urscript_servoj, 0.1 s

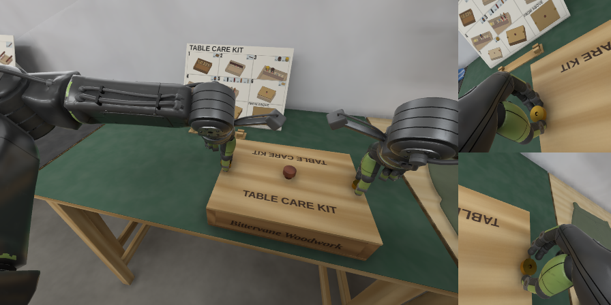R joints 129 44 -118 120 -103 81 -82, 463 -204 88, -1 -1 -100, 91 -42 0, 33, tips 15 22 124, 24 71 125, 6 71 125, -10 41 66, -22 40 59. L joints 112 36 -98 117 71 -88 93, 468 110 87, 1 0 -100, -98 -20 -1, 19, tips 14 -27 124, 23 -60 125, 6 -61 125, -10 -43 56, -22 -42 50. Torso joints 235. Base. Camera 105 19 416, 76 18 -63, 22 -97 0
servoj([2.2598, 0.7757, -2.0660, 2.1023, -1.7959, 1.4224, -1.4302]) # right
rq_move(166) # right
set_thumb([0.015, 0.022, 0.124]) # right
set_index([0.024, 0.071, 0.125]) # right
set_middle([0.006, 0.071, 0.125]) # right
set_ring([-0.010, 0.041, 0.066]) # right
set_little([-0.022, 0.040, 0.059]) # right
servoj([1.9577, 0.6247, -1.7028, 2.0490, 1.2395, -1.5439, 1.6281]) # left
rq_move(204) # left
set_thumb([0.014, -0.027, 0.124]) # left
set_index([0.023, -0.060, 0.125]) # left
set_middle([0.006, -0.061, 0.125]) # left
set_ring([-0.010, -0.043, 0.056]) # left
set_little([-0.022, -0.042, 0.050]) # left
set_torso([0.235])
set_base([0.000, 0.000, 0.0000])

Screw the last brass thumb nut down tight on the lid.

rq_move(184) # right
set_thumb([0.015, 0.026, 0.124]) # right
set_index([0.024, 0.067, 0.125]) # right
set_middle([0.006, 0.067, 0.125]) # right
set_little([-0.021, 0.040, 0.059]) # right
servoj([1.9576, 0.6250, -1.7023, 2.0486, 1.2407, -1.5433, 1.6259]) # left
rq_move(243) # left
set_thumb([0.015, -0.049, 0.117]) # left
set_index([0.022, -0.051, 0.122]) # left
set_middle([0.006, -0.051, 0.121]) # left
set_ring([-0.010, -0.043, 0.055]) # left
set_little([-0.021, -0.042, 0.050]) # left
set_base([0.000, 0.000, -0.0001])
